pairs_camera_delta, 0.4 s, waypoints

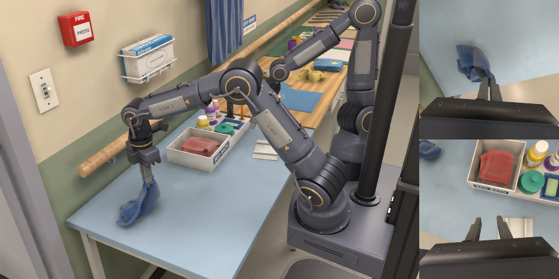R 163 -63 1385, -36 80 48, 14 -47 87, 34. L -192 119 1122, 4 86 50, 68 35 -65, 4. Base. Camera 830, -4 -86 -50

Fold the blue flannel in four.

R: position x=-4 y=+11 z=-4 rotation rx=-1.8 ry=-13.6 rz=+3.6 | L: position x=+28 y=-83 z=-6 rotation rx=-0.1 ry=-2.7 rz=-1.5 grip=-4 | base forward=+0 left=+0 turn_left=+0.0
